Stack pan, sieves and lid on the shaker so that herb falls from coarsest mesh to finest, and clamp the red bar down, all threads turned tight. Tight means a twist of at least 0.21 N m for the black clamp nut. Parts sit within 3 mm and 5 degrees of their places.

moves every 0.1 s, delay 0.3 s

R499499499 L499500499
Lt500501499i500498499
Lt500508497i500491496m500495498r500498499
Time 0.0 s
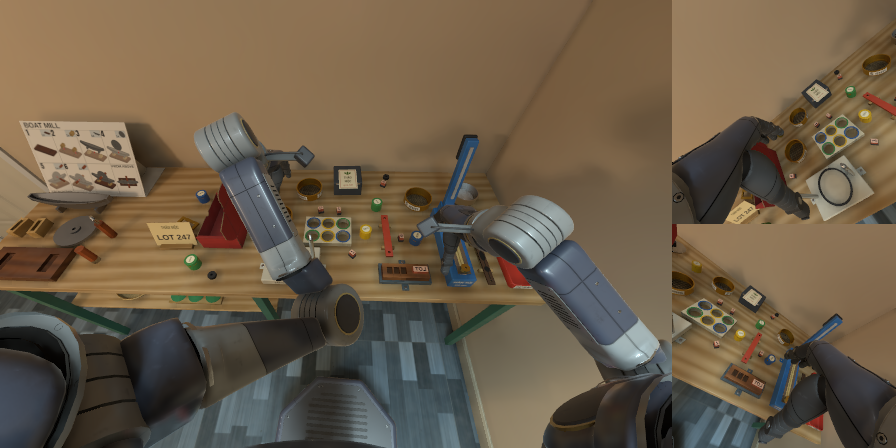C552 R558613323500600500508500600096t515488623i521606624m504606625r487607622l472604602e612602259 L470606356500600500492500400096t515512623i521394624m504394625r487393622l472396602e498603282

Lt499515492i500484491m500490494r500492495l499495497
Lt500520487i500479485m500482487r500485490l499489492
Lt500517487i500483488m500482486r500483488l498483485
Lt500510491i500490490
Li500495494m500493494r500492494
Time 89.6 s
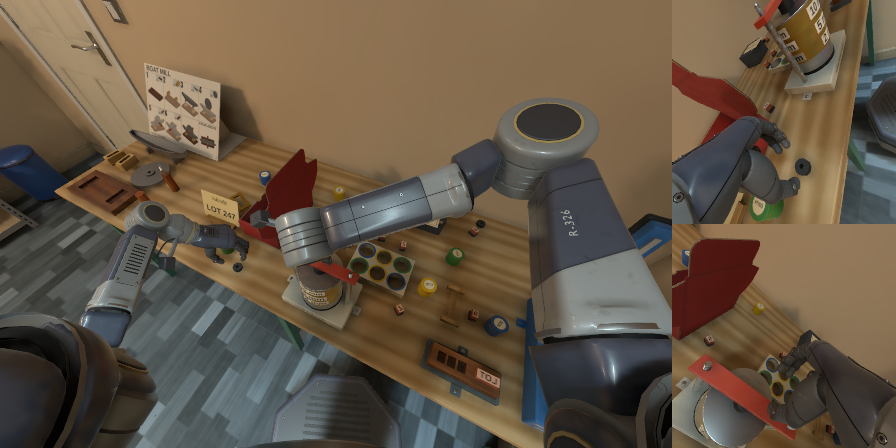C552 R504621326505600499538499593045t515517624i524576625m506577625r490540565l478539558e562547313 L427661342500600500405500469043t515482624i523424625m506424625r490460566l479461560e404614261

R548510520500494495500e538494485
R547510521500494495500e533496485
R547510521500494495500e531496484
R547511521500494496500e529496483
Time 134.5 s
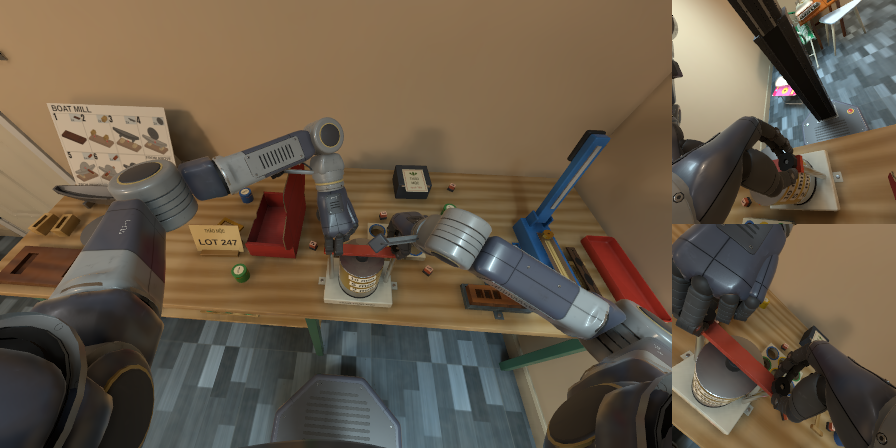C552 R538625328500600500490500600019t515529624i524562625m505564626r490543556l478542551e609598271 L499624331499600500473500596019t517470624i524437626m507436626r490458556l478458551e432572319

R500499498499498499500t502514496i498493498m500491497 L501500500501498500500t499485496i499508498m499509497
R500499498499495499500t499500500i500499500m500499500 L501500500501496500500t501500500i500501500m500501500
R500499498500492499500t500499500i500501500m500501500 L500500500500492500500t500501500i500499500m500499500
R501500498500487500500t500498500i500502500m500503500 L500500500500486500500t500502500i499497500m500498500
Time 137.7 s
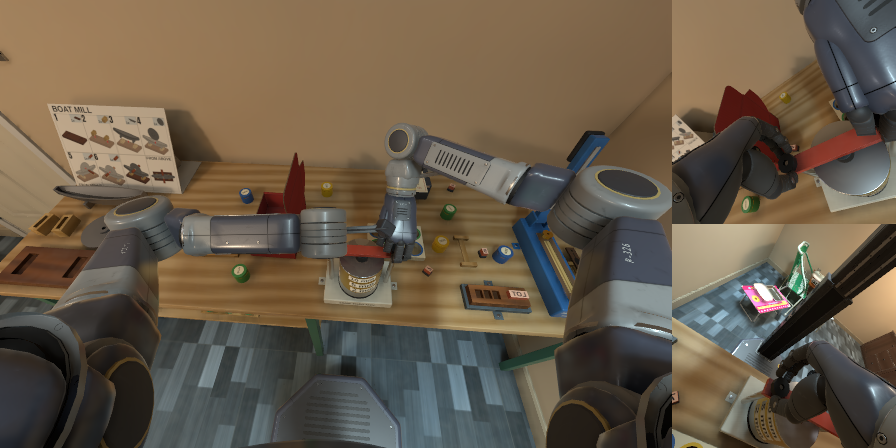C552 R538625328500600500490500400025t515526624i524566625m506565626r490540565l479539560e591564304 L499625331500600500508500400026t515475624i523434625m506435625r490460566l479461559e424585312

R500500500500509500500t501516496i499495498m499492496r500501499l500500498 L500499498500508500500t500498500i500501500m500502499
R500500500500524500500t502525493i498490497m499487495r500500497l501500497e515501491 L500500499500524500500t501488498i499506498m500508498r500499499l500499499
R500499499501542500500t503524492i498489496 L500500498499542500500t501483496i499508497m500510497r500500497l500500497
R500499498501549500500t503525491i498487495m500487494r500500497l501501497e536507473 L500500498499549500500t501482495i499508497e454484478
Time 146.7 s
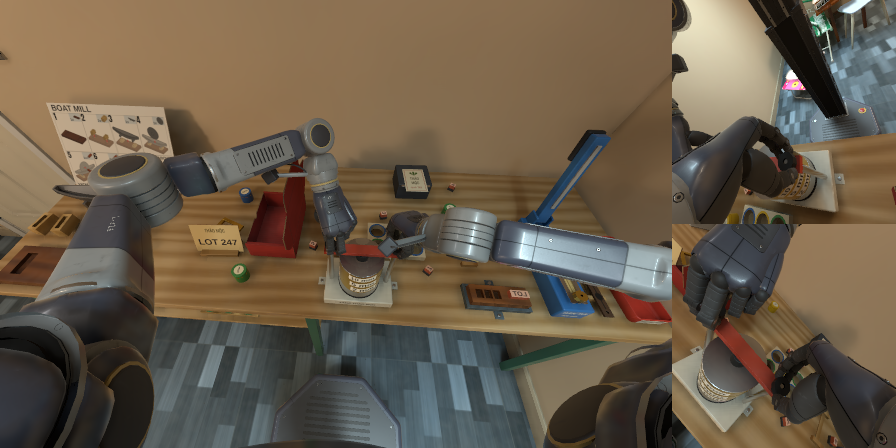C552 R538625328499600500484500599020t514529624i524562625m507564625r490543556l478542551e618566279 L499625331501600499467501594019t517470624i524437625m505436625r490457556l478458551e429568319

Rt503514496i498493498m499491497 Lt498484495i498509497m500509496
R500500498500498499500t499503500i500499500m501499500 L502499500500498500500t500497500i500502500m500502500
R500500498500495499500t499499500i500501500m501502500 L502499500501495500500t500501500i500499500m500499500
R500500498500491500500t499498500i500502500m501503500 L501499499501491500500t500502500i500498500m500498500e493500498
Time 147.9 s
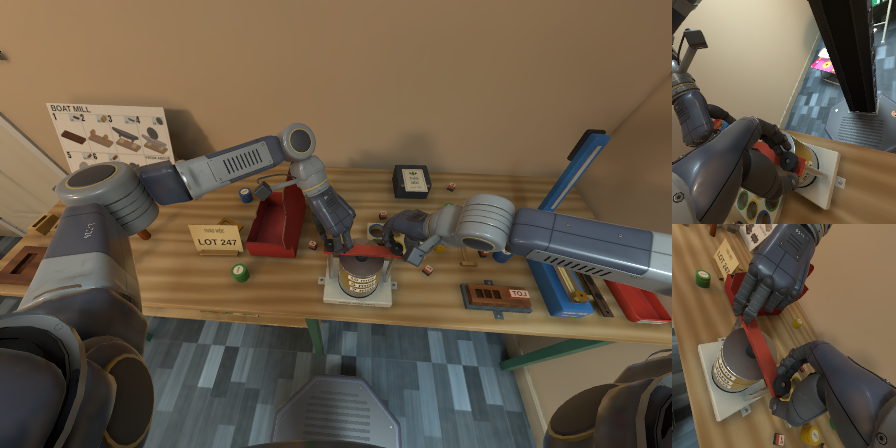C552 R538625327500600498440502580033t515523624i524571625m507571625r490540559l479540554e622554273 L499625331501600500427501568034t515477625i524428626m506428626r490459559l478460552e417570313

R500499498500463501500r500500502l500500502e497560502 L500499499500463500500r500500502l500500502
R500499498500462501500r500500502e490549510 L500499498500463500500t500499500l500500501e484474490
R499500498500464500500r500500502l500500502 L500500498500465500500
R499500499501467499500r500500502 L499500499500468500500
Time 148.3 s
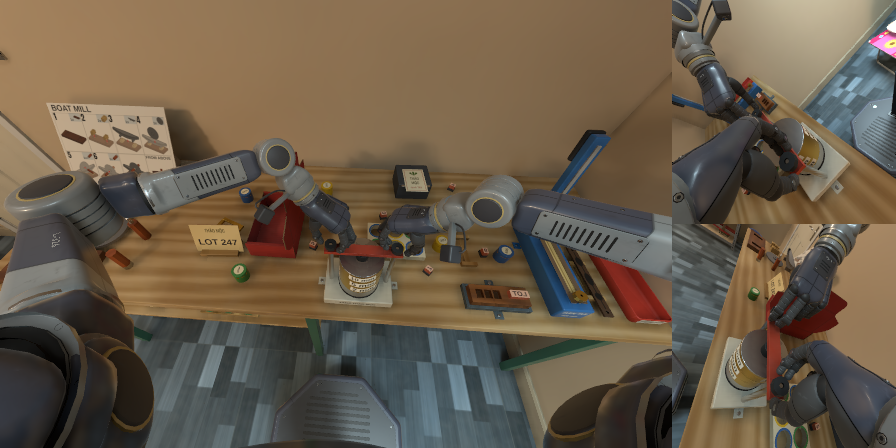C552 R538625328501600500410501544034t515523624i524571625m506571625r490540563l478539557e623557272 L499625331500600500404500527034t515478625i524429626m506429626r490459565l479461558e406568307

R499500499501469499500 L500500499500469500500
R500500499500469500500e483500524 L500499498500469500500e502492502
R500499499500468500500l501500500 L501499498500468500500
R500499499500468500500 L500499500500467500500
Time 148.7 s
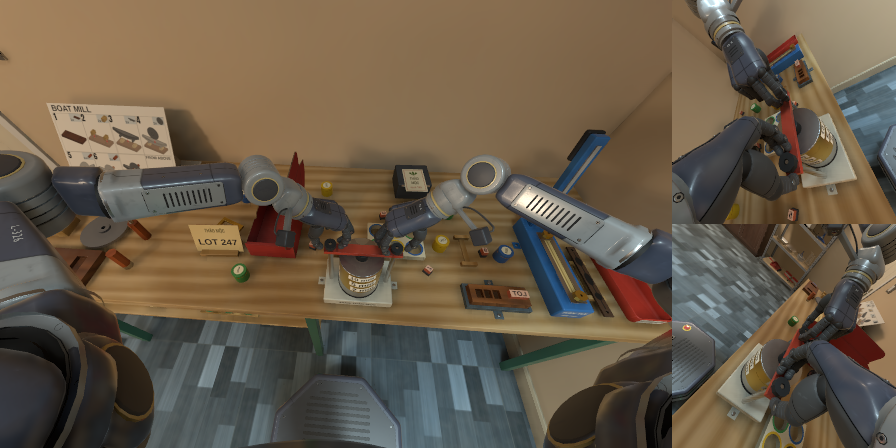C552 R538625328500600500400500493034t515523624i524571625m506571625r490540565l478539559e618571278 L499625331499600500403499476033t515477625i524429626m506429626r490459566l479461559e401556304

R499500499500465500500e476491528 L500499500500464500500
R500500499501458500500e470485532 L500499500500457500500
R500500499501452499500 L501499500501451500500
R500500499500449499500e461489530 L501499500501448500500
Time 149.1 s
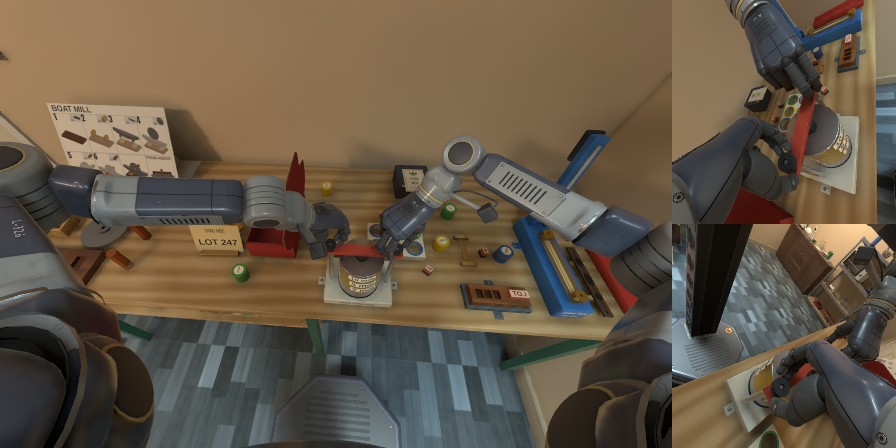C552 R538625327500600500415500448034t515523624i524571625m506571625r490540566l479539559e610572288 L499625331499600499425499434033t515477625i524429626m506429626r490459566l479461559e403556306

R500500499500454500500e466479525 L500500499500453500500
R500499499500473500500 L500500499500472501500
hold
hold
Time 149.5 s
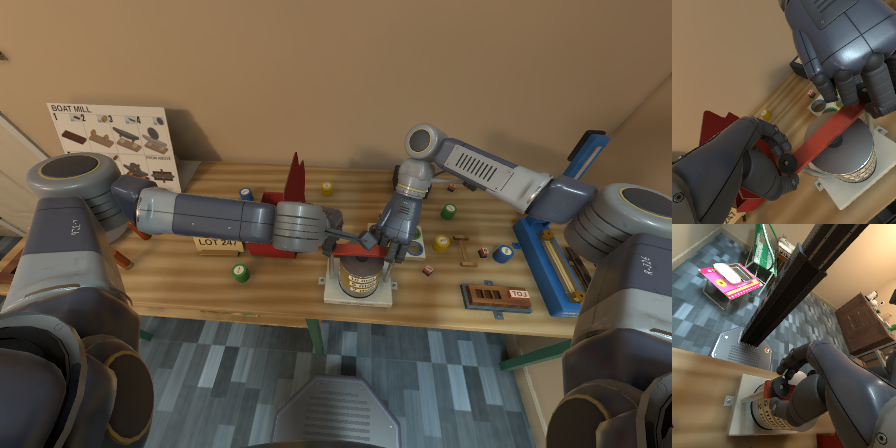C552 R538625327500600500468500405034t515523624i524571625m506571625r490540566l479539559e596566301 L499625331500600499484499401033t515477625i524429626m506429626r490459566l479461559e417565314

hold
hold
hold
hold
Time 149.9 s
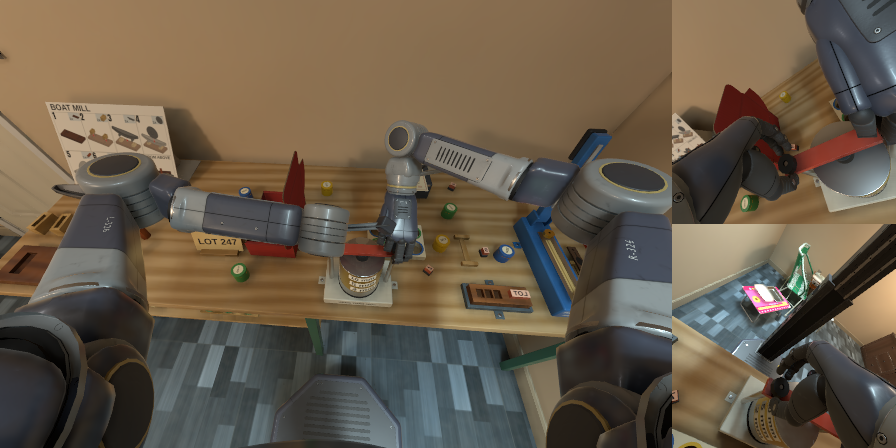C552 R538624327500600500491500400034t515523624i524571625m506571625r490540566l479539559e591561304 L499624331500600500509500400033t515477625i524429626m507429626r490459566l479461559e425567317

Re499511499
Re499516499
Rt500504500i500495500m500495500e498517499 Lt500494500i500506500m500506500
hold
R500499499500501500500i500495500m500495500 L500499499500501500500t500494500i500507500m500506500
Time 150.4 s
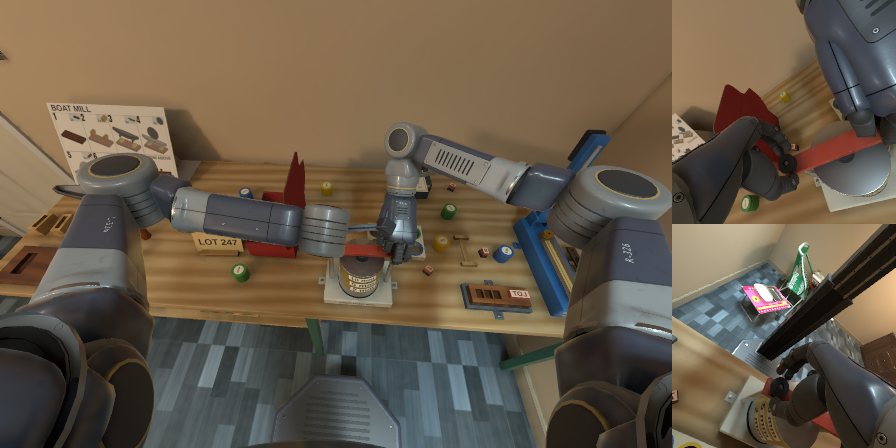C552 R538625327500600500491500400034t515523624i524571625m506571625r490540566l479539559e591564304 L499625331500600499509499400033t515477625i524429626m507429626r490459566l479461559e425568317

Rt500503500i500495500m500495500 Lt500500499i500507500m500506500
R500499499500502500500t500498500i500495500m500495500 L499499500500502500500i500506499m500506499
R500499499500502500500i500495500m500495500 Lt500491498i499503499m500503499
R500500499501504500500t501504499i499498499m500497498 L500500498500504500500t501478494i499506497m499505497r500500497l500500498
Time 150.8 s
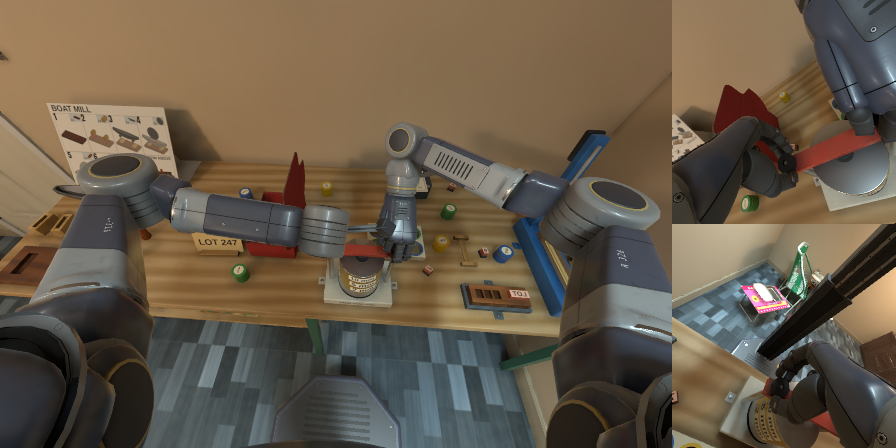C552 R538625327500600500490500400026t515526624i524566625m506566625r490540566l479539559e591568304 L499625331500600499508499400024t515474625i524436626m507435626r490459566l479461559e425568317

R500500500501507500500t501516496i498493497m500493496r500500498l500500498 L500499498501507500500t502469490i498511496m499509495
R500500500500519500500t503526492i498489495m499488494r500500497 L500499499501519500500t502469489i498514495m499512494r500500497l501500497e480490493
R499500500500537500500t503527491i498487495m499486494r500500497l501500497 L499499500500537500500t502471490m500513494r500500497
R499499499500548500500t503525492r500500497 L499499500499548500500l501499498e454482476
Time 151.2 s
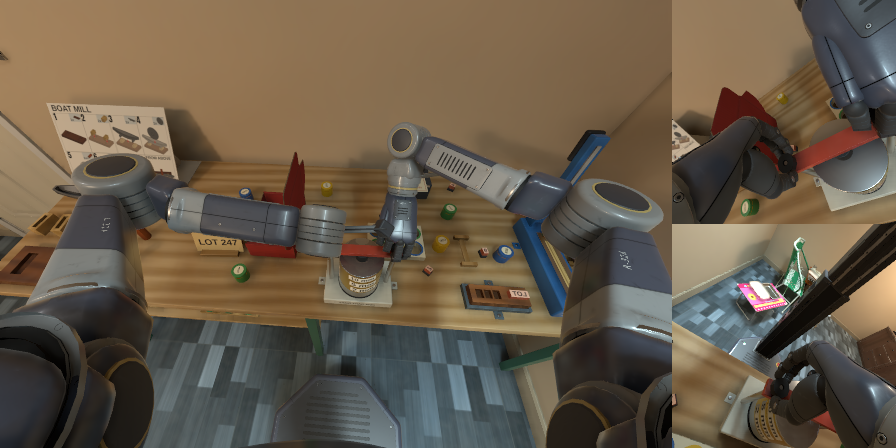C552 R538625327500600500485500401023t515526624i524563625m506564625r490540566l479539559e592569303 L499625331500600499503499400021t516472624i524437626m506436625r490459565l479461558e423567317

R499499499500549500500r500500497l501501498 L499500499500550499500t502471489r500500497l500500498e459478475
R499499499500546500500r500500497l500500498e518506483 L499500499500546499500i497514495l500500498e474468481
R499499499500539501500t503525491r500500497l500500498 L499499499500539499500r499500497l500500498
R500499499501532501500 L499499500500533499500
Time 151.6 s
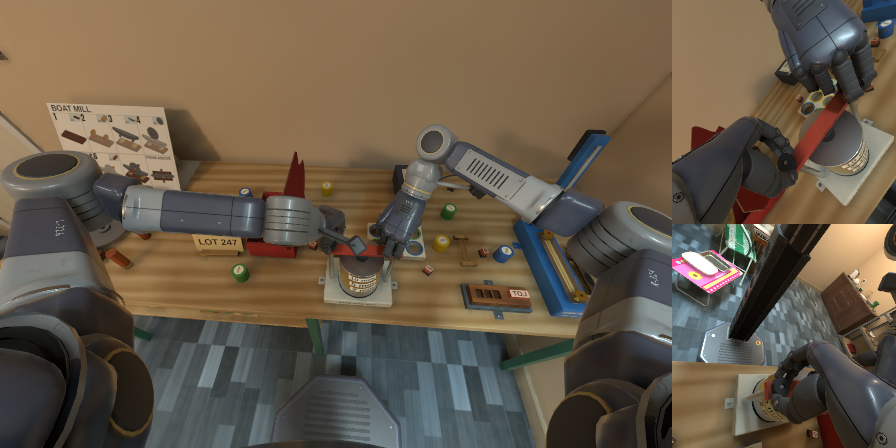C552 R538625328500600500435500424020t515528624i524562625m506563625r490540562l479539556e601572296 L499625331499600499450498414019t516471625i524438625m507436625r491459561l479460555e410562311

R500499499500529501500r500501497l500501498 L499499500500530499500r500499497l500499498
R499499499500530500500 L499499501501529499500
R499499499500531500500e515499479 L499499501501530499500e496533498
R499499499500531500500r499501499l500501499 L500499501500532499500t501472489r499499499l500499499e499552499
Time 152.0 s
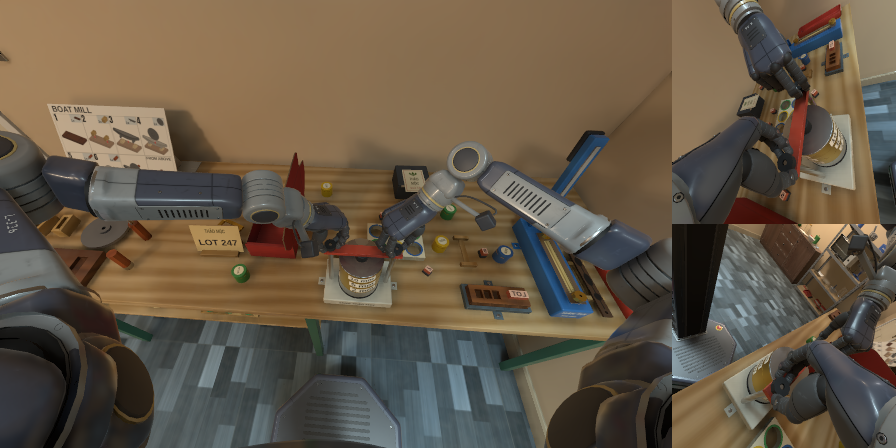C552 R538625328500600500405500470019t515528624i524562625m505563625r490540559l479540554e612577284 L499625331499600499411499454019t516471624i524438625m507436625r490460558l479460553e403551305

R499499499500533500500 L500499501500534499500e507551502
R500499500500537500500 L499499501500538500500
R500499499500541500500r500501499l500501499e507501484 L500499501500542500500
R499500499500543500500e499526485 L500499501500544500500
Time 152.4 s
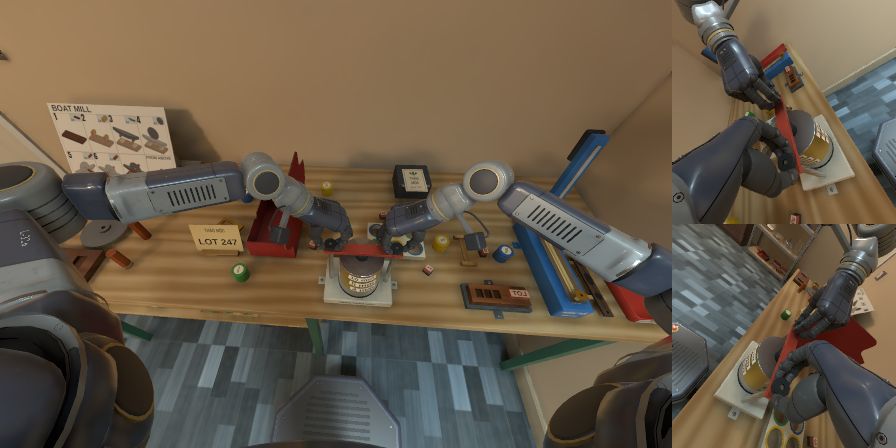C552 R538625328500600500401500516019t514528624i524562625m505563625r490541557l478541552e619576275 L499625331499600500400499498019t517471624i524437625m507436625r490458556l478459551e402561305

R499500499500544501500e486551488 L500499501500545500500
R500499499500546501500e475558495 L500499500500546500500
R500500499499550500500 L500499500500549500500e546493522
R500500500499547500500 L500499500499546500500e545488519
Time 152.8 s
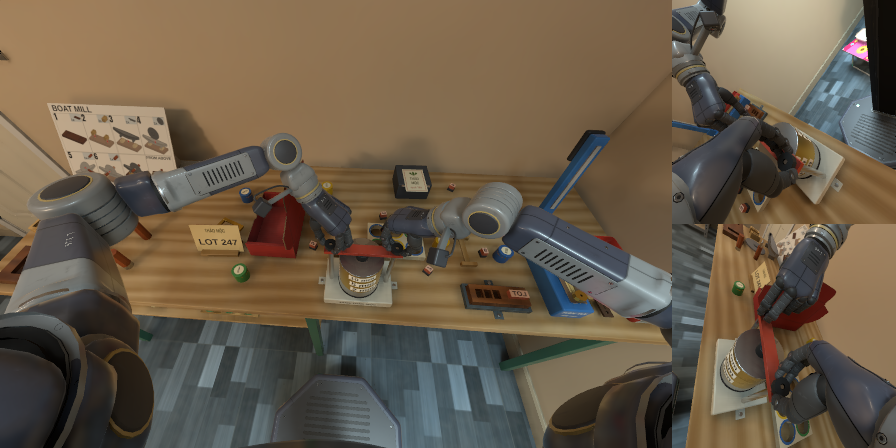C552 R538625328501600500428500570019t514528624i524562625m505563625r490542556l478542551e621579267 L499625331499600501418499557019t517470624i524437626m507436625r490458556l478459551e411571310

R500499499500529500500e480514517 L500499500499528500500
R500499499500511499500 L500499500500510500500t500473490m499514494r500499499
hold
hold
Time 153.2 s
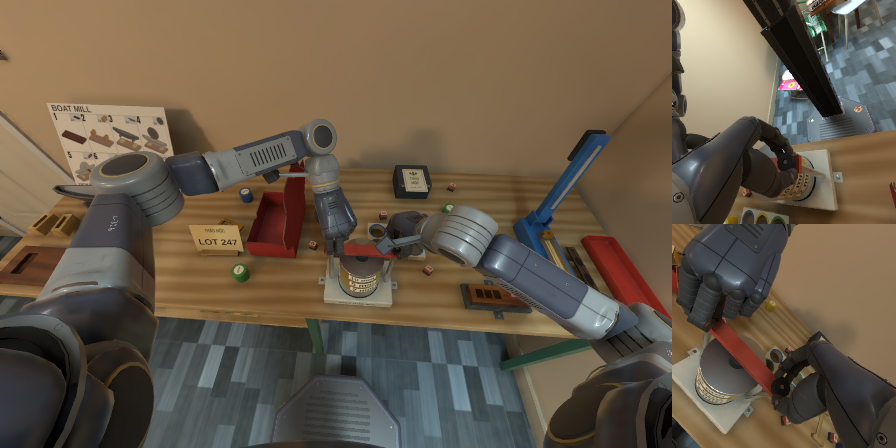C552 R538625328499600500486500599019t514528624i524562625m505563625r490542556l478542551e611597269 L499625331500600500469500595019t516470624i524437626m507436625r490458556l478459551e428568318

R500499499500498500500t502518494i498491497m500491496r500501500 L501499500500498500500t500481494i498511496m499510496
R500499499500495500500t501505499i499497499m500497499r500501500 L501499500500496500500t500494499i500503499m500503499
R500499499500492500500t500499500i500501500m500501500r500499500 L501499499500493500500t501501500i500499500m500499500
R500499499500487500500t500498500i500502500m500502500r500499500 L501499499500487500500t501502500i500498500m500498500
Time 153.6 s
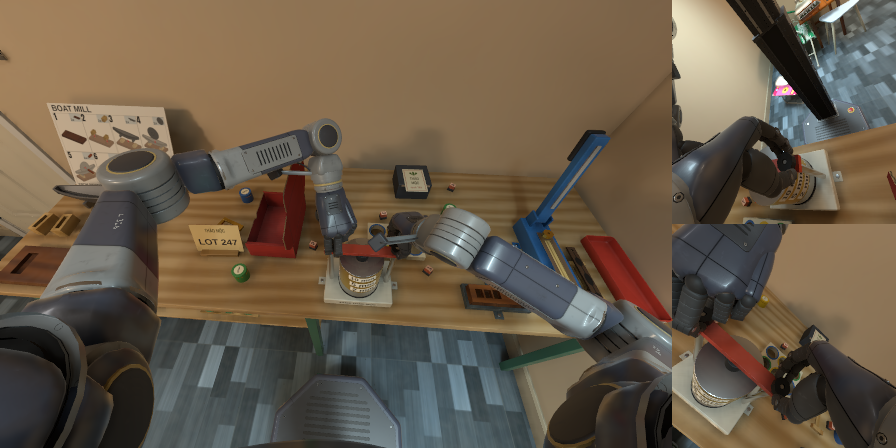C552 R538625328500600500490500600019t514528624i524562625m505563625r490542556l478542551e609599271 L499625331500600500473500596019t515470624i524437626m507435625r490457556l478458551e431567319

R500500498500473500500t499497500i500503500m500503500 L501499499500473500500t501503500i499497500m500497500e476504491
R499500498500459499500t499497500i500504500m500505500 L500499499501459500500t500504500i499495500m500496500r500500501
R500500498500453500500t500496500i500505500m500505500r500498503l500500503 L499499499500453500500t500505500i499494500m500495500r500501502l500501502e457504479
R500499499500453501500t500498500i500504500m501504500r500499506l501498505 L499499499500452499500m500498500r500502506l501502505
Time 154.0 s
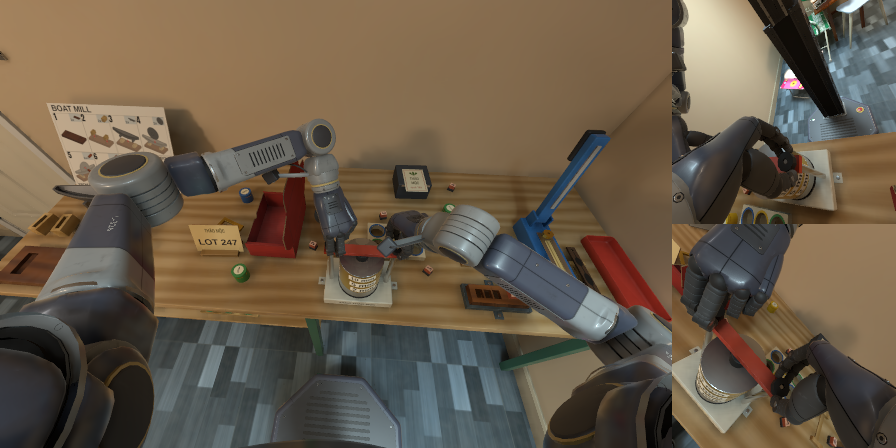C552 R538625328500600500473500596024t515526624i524564625m505565625r490542556l478542551e611598268 L499625331500600500457500590024t516473624i524434626m506433626r490457556l478458551e428568318

R500499500500453501500t501499500r500499505l501497506 L500500498500452499500t500502500i500498500r500501504l500501504e464495478
R499499500500452500500i500502501l500499503 L500500498500452499500i500501500r500501506l501502504
R500499499500454500500r500500502l500500502 L500499500500454500500r500501505l501501503e479472487
R499499499500460501500r500500502l500500502 L500499500500461500500e489463494
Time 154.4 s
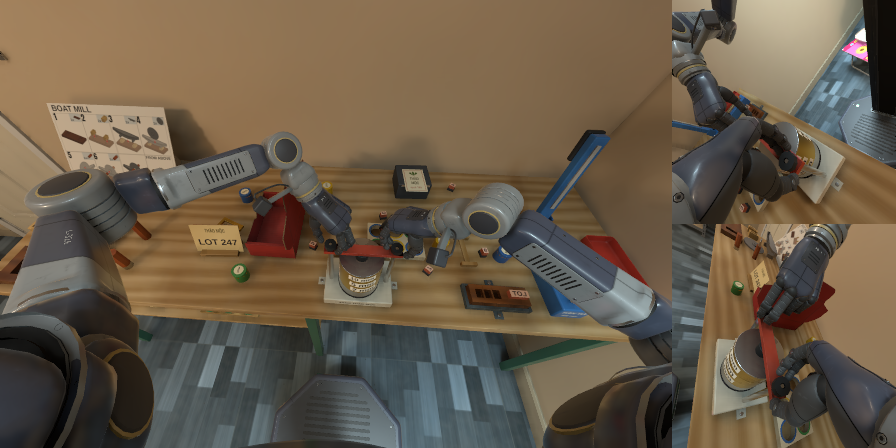C552 R538625328500600500418500558033t514522624i524570625m506571625r490540560l478541555e618589265 L499625331499600500409499542034t516477624i523428626m507428626r490459560l478460554e411569310

R500499499500466501500r500500502 L501499499500467499500l500500502
R500500498501469500500r500500502 L501499498500469499500e501477500
R500500498501468500500r500500502l501500501 L500499498500468500500e501497501
R500499499500467500500r500500502 L500499498500467500500
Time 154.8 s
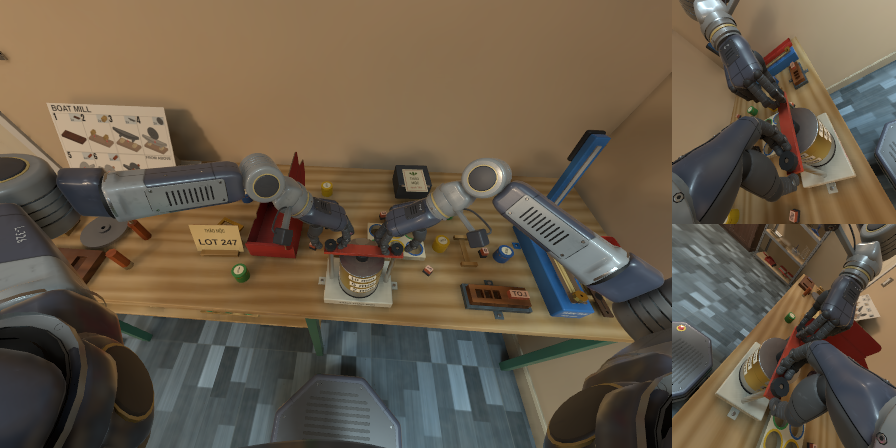C552 R538625328500600500400500498034t515522624i524571626m506571625r490540563l478540558e615585274 L499625331499600500402499480034t515478624i523429626m507429626r490460565l479461558e402558304

R499499500500467500500 L500499500500466499500
R499500499500463500500l500499500 L501499500500462500500
R500500499500456499500e472484532 L501500500500455500500e527523519
R500500499500451500500e470469535 L501499500501450500500
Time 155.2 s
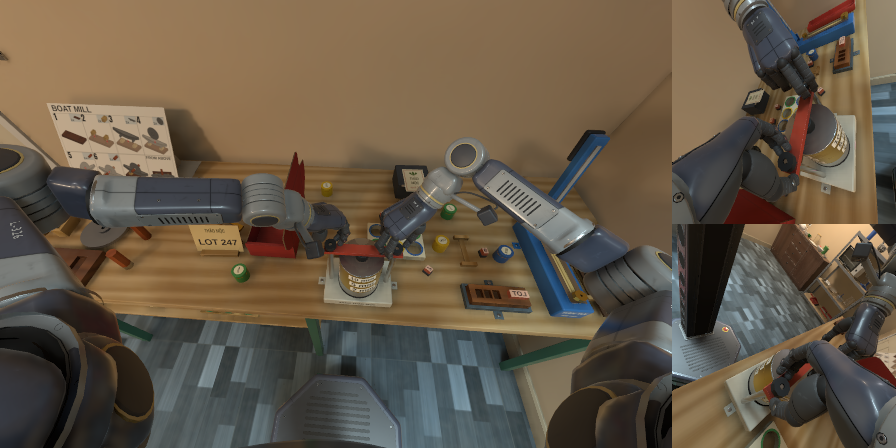C552 R538625328500600500413500451034t515522624i524571626m506571625r490540566l479540559e609583285 L499625331499600500422499438034t515478624i523429626m507429626r490460566l478461559e402555305

R500500499500448500500e469452534 L500499500501448500500
R500499499501457500500e472456526 L500499499501457500500
R500499499501478500500 L499500499500477501500
hold
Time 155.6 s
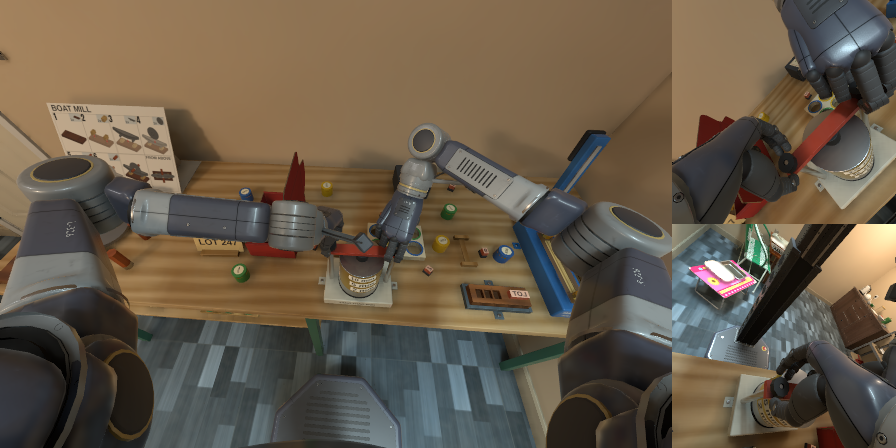C552 R538625328500600500463499407034t515522624i524571626m506571625r490540566l479539559e598575298 L499625331501600499478500402034t515478624i523429626m507429626r490460566l478461559e412564312

L500500498500499501500
R500499499
hold
Rt500504501i500493500m500495500 Lt500495500i500506500m500506500
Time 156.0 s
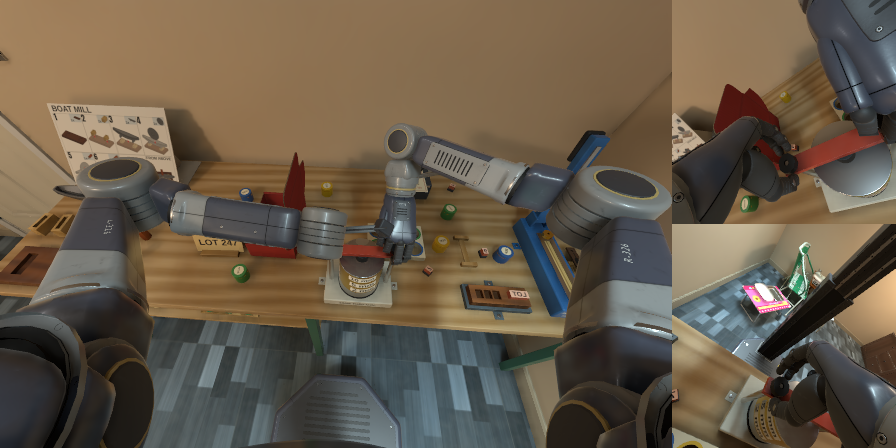C552 R538625328500600500491500400034t515522624i524571626m506571625r490540566l479539559e591564304 L499625331500600500509500400034t515478624i523429626m507429626r490460566l478461559e424569317

R500500499500501500500
Rt500504500i499493499m500495500 L500499499500501500500t499495500i500507500m500506500
R500500499500501500500t500506500i499493500m500495500 Lt499500500i500507500m500506500
R500499499500502500500i500498500m500495500 L500499500500502500500i500504500m500506500
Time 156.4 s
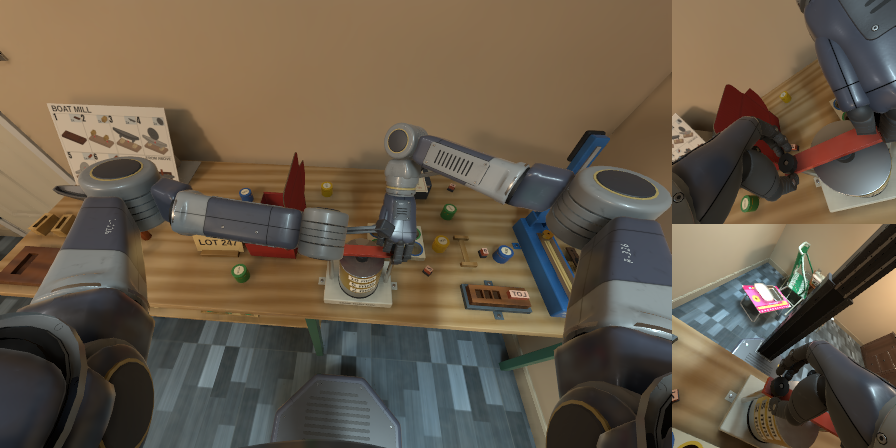C552 R538625328500600500491500400029t515524624i524568626m506569625r490540566l479539559e591564304 L499625331500600500509500400029t516476624i523432626m507432626r490460566l478461559e424569317

R500499499500502500500t500500499m500495500e499498501 Lt500495499i500504499m500502499
R500500499500503500500t501510497i499493497m500496498r500500499e502497499 L500500498500504500500t501483496i499508497m499505497r500499499l501499499
R500500499500506500500t502520494i498487496m500492496r500500497l500501498 L500500498500507500500t503472491i498512495m499509495r500500497l501499497
R500499499500517500500t502524493i498487496m499491495l501500497 L500499499500517500500t503470489i498515494m499512494e481493493
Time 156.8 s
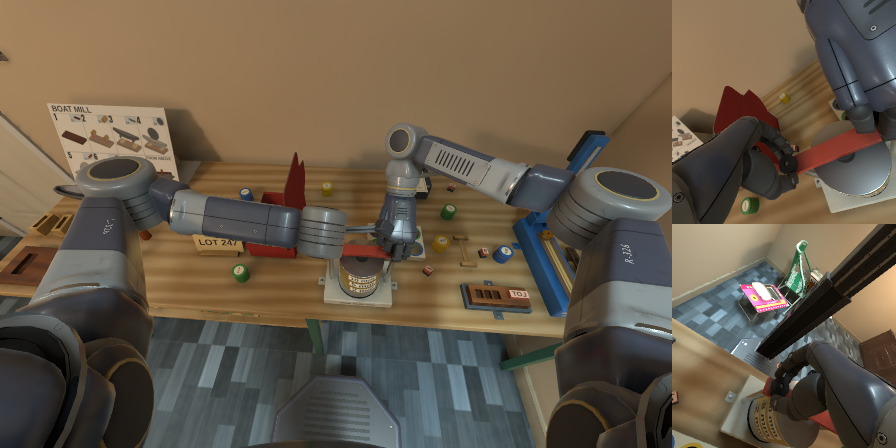C552 R538625328500600500489500401023t515527625i524565626m506564626r490540566l479539559e591564304 L499625331500600500506500400024t515476625i524437626m507438626r490460566l478461559e424569317

R500499499500536500500t503521493r500500497l501501497 L500500499500535500500i498516494r500500497l501500497
R500499499500548500500t504520494r500500497l501501498e534508476 L500499499500547499500m500512495r500500497e454481475
R500499499500549500500r500500497l501500498 L499500499499550499500l500500498
R500499499500546500500m500492497r500500497l500500498e532504470 L500500499500547500500i497516494r500500497l500500498e475468481
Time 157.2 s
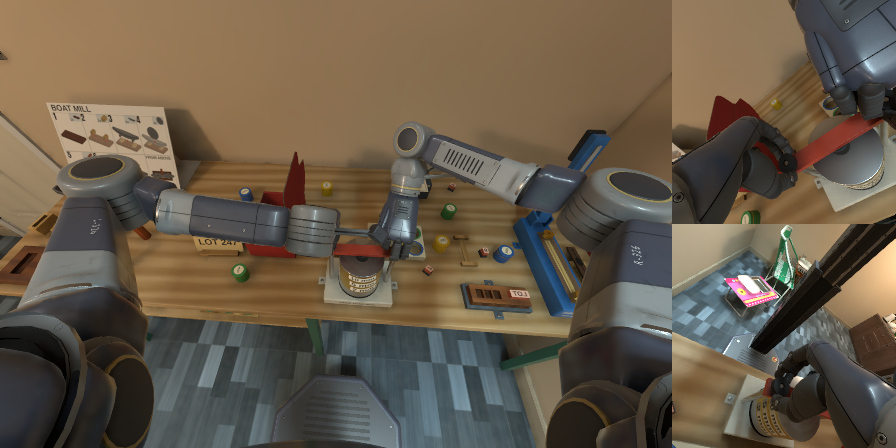C552 R538625328500600500469500405020t514528624i524563626m506563625r490540563l479539557e594564303 L499625331500600500486500401020t515472624i524437626m506438625r490460563l479460556e420567315

R500499499500539500500t505523492i497486495m500491496r500500497l500500498 L500500499500539499500
R501499499500532500500t504520494i497488496m500492497l500500498 L499499499500533499500i496517494r500499497l500499498
R501499499500530500500t504521493i498487496r500501498l500501498e518499478 L499499500500530499500
R500499499501530500500t505525491i498484494m500489495 L499500500500529500500
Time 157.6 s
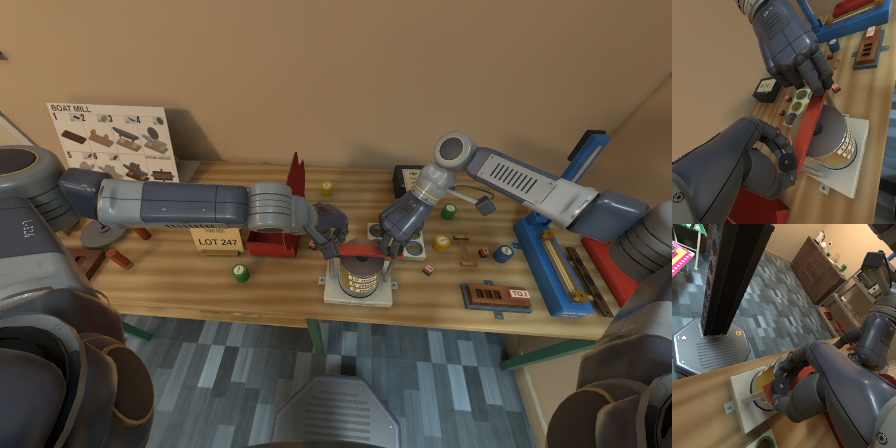C552 R538625328500600500415500448020t514528624i524563626m506563625r490540560l479540554e609567291 L499625331499600499425499434019t515472624i525437626m506438625r490460560l479460554e404557306

R500499499501530500500t505528490i497483494m500488495r500501498l500501499e515493479 L500499500500530500500r500499499l500499499e497530501
R500499498500531500500r499501499l500501499 L500499500500532499500e501549500
R500499499500532500500 L500499500500533499500e506551501
R500499499500531500500r499502499e508473489 L500499500500532500500r499499499
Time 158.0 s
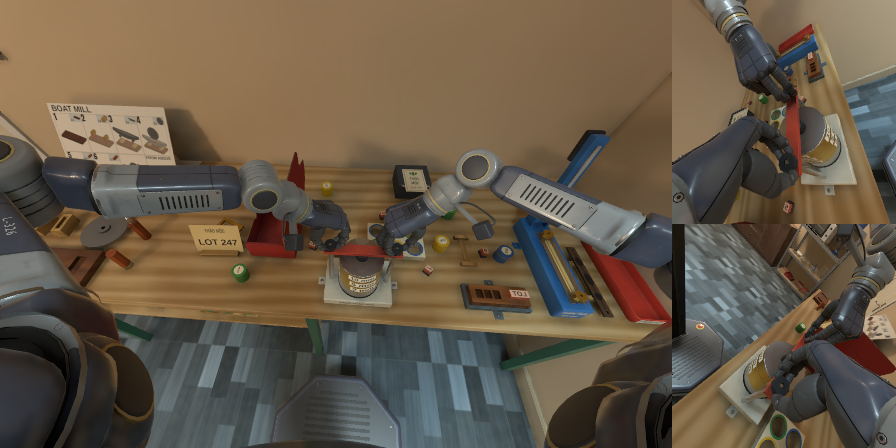C552 R538625328500600500400500491019t514529624i525563626m506563625r490541558l479541552e617566281 L499625331499600499404499473019t516472624i524437626m506438625r490459557l478459552e402552305

R501499499500529499500t505525491i498485495m500490496 L500499500500530500500
R501499499500529499500t505521493i498487496m500492497e498461500 L500499500500530500500
R501499498500529500500t505525491i497484494m499489495e495465502 L500499500500530500500
R500500497500528500500t505527490i497482494m499488495e498488501 L500499500500529500500
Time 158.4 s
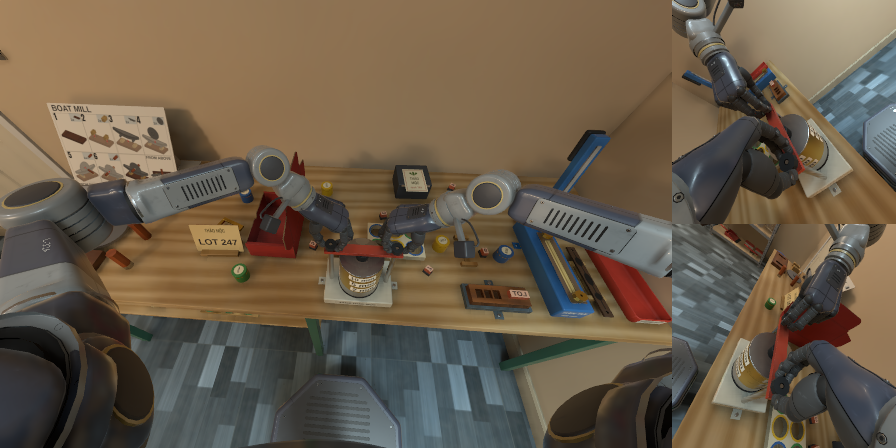C552 R538625328500600500407500537019t514529624i524563626m506563625r490542556l478542551e622559274 L499625331500600499402500520019t516472624i524437626m506438625r490458557l478459551e404569305

R500500497500528500500e502518499 L500499500500528501500
R500500498500528500500e504538499 L500499500501528501500t500473490r500499499
R500500498499532499500e499552504 L499499500501532501500
R500500498499541499500 L499500500500540500500e540492518
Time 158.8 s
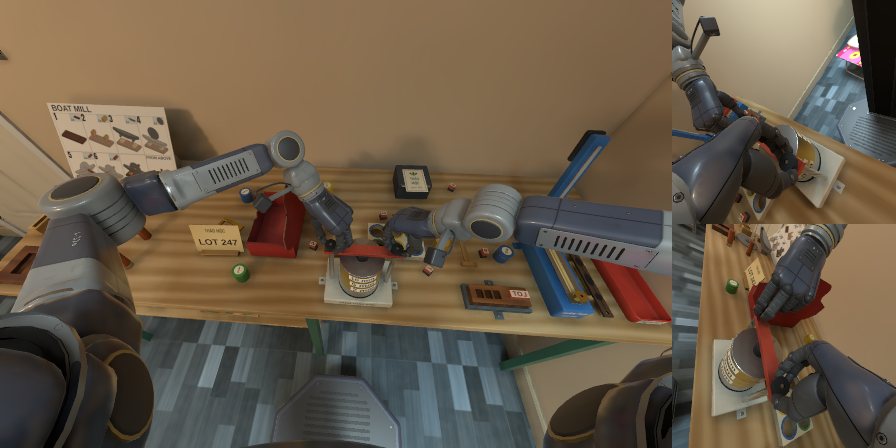C552 R539625328500600500430500572019t514529624i524563626m506563625r490543556l478542551e621547273 L500625331501600499419501559019t517471624i524436626m506438625r490458556l478459551e413572311

R500499498500542499500 L500499500500541500500
R500499499501526499500 L500499500500525501500
hold
Rt506527490 L499499500501501501500
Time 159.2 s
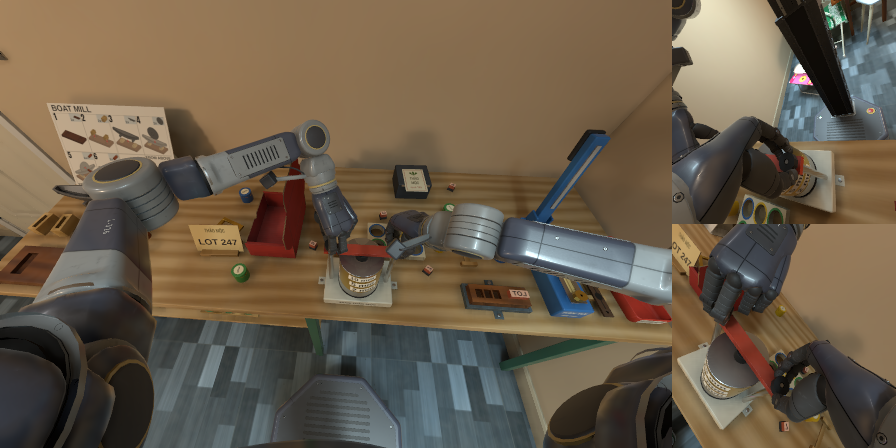C552 R538625328499600499476501597019t514530624i525564626m506563625r490543556l478542551e621565275 L499625331501600499460501592019t516471624i524436626m506438625r490457556l478459551e425570317

Rt505520494i496486495m500492496
Rt505521493i496485495m500491496
Rt503513497i498491497m500495498 Lt500482495i498512496m500508497
R500499498499498500500t500503499i501497499m500499499 L500499500500498500500t500496499i500503499m500502499
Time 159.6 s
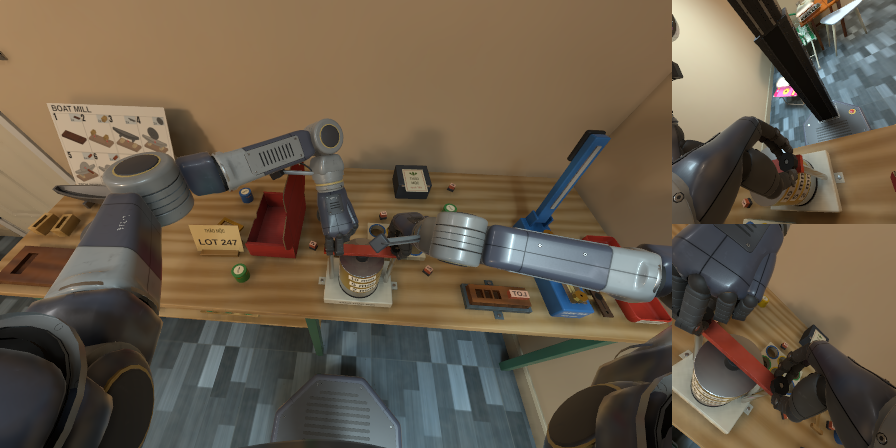C552 R538625328500600500490500600019t515529624i525563626m506563625r490543556l478542551e617569279 L499625331500600499473501596019t516471624i524436626m506438625r490457556l478459551e432569319

R500499498499495500500t499499500i501501500m500501500 L500499500501495500500t500501500i500499500m500499500e499497501
R499499499500492500500t499498500i501502500m500502500 L499500500501492501500t500502500i500498500m500498500
R499500499500485500500t499497500i500502500m500503500 L499500500500485501500t500503500i499497500m500497500
R500500498500470500500t500495500i500506500m500505500r500500501l500500501 L499499499500471501500t500505500i499495500m500495500r500500501l500500501
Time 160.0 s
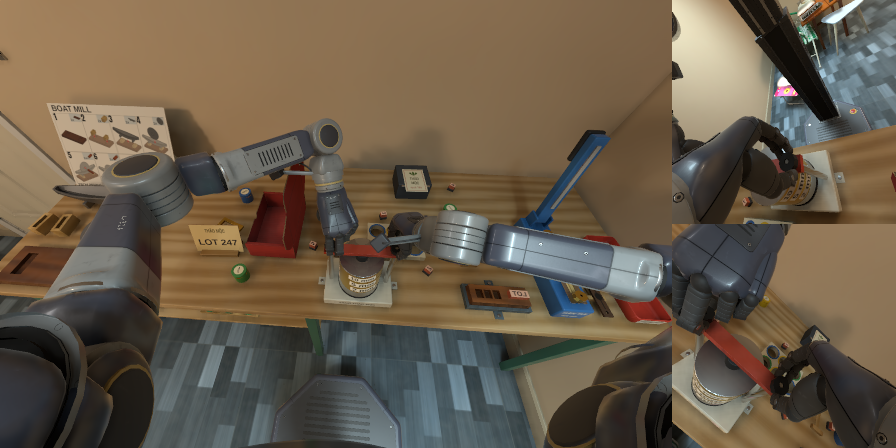C552 R538625328500600499488501599021t516528624i525565626m506564625r490543556l478542551e617568279 L500625331501600499471501596021t517472624i524435626m507437626r490457556l478459551e431569319

R499500498500459500500i499506499m500507500r500500503e511457485 L499499499500459501500t499505500i499494499m500494500r500502504e464505485
R499499498500461500500r500499504l501498505e502445496 L498499498500461500500t499503500i500497499r500501503l501502505
R500499500500468501500t500499500i499502499m500502500r500498507l500499503e497454501 L498499498500468499500t499501500r500502506l500501503
R500499501501472501500i499499500l501497504 L499500499500472500500l501502504
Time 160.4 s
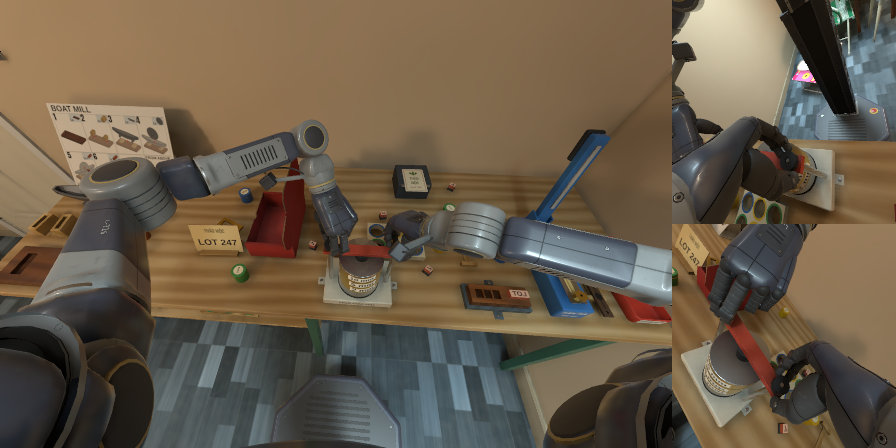C552 R538625327500600499456501590030t515524624i525569626m506568625r490543557l478542552e621565274 L499625331499600499442500581030t516476624i523430626m507432626r490457556l478459552e424569317

R500499502501473500500r500501503l501498503 L499500499500472500500i500501500r500500504l501502503e479497487
R500499500500469500500r500500502l501499503 L500500499501469500500t500499500r500500502l501501503
R499499498500465501500t500501500r500500502 L500499499501466500500r500500502
R499499497500464501500e494531511 L500499498500465500500r500500502e483478490
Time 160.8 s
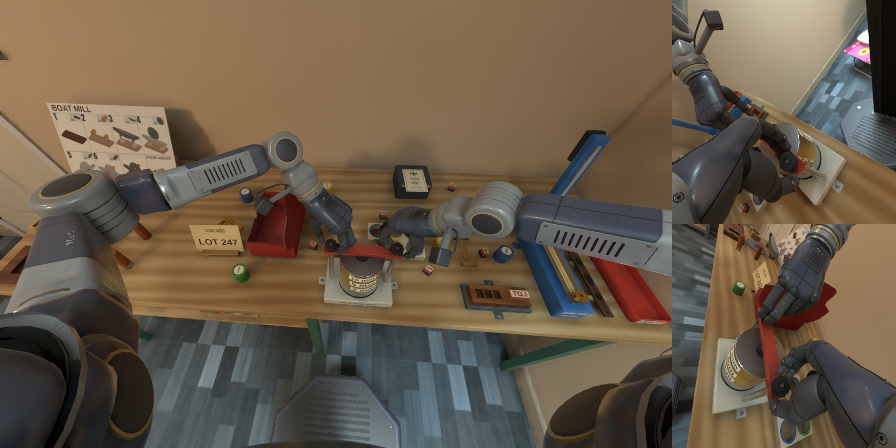C552 R539625328501600500420501559035t515522624i524572625m506572625r490541564l478539556e622547273 L500625331500600499410500544035t515478624i524428625m507429626r490460563l478461556e412570310

R499499498500465500500r500499501l500501501 L499499499500466500500l500500501e490468495
R499500499501467500500 L499500499500467500500r500500501
R499500499501468500500l500500501e485512521 L500500499500468500500
R500499499500468500500 L500499498500468500500e502493501
